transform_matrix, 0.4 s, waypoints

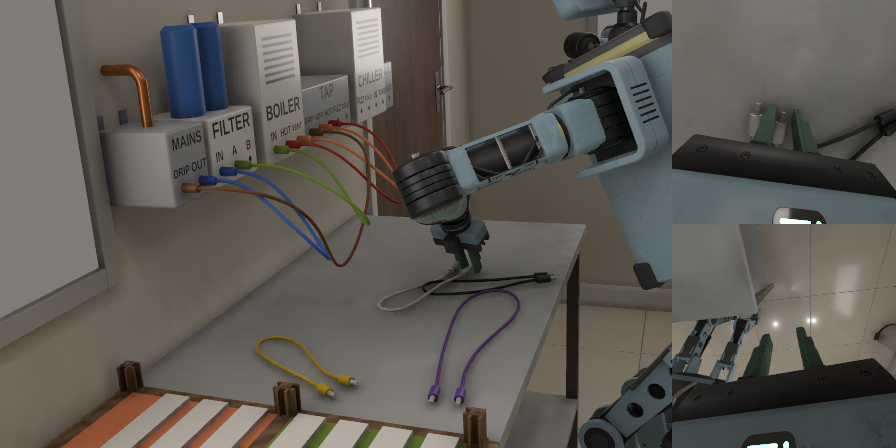R 370 -341 230, 0 1 -100, 44 -90 -1, 35. L 370 187 18, 4 -46 -89, -100 -6 -1, 23. Base. Camera -552 1588 613, 66 -70 -28, -74 -67 -7
right matrix: 0.900 0.435 -0.002 0.370 0.435 -0.900 0.009 -0.341 0.003 -0.009 -1.000 0.230; gripper: 0.035
left matrix: 0.049 -0.998 0.036 0.370 -0.887 -0.060 -0.458 0.187 0.459 -0.010 -0.888 0.018; gripper: 0.023
base: 0.000 0.000 0.000

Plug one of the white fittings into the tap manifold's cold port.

right matrix: 0.900 0.435 -0.001 0.370 0.435 -0.900 0.009 -0.340 0.003 -0.009 -1.000 0.230
left matrix: 0.049 -0.998 0.036 0.369 -0.887 -0.061 -0.458 0.213 0.459 -0.010 -0.888 0.017
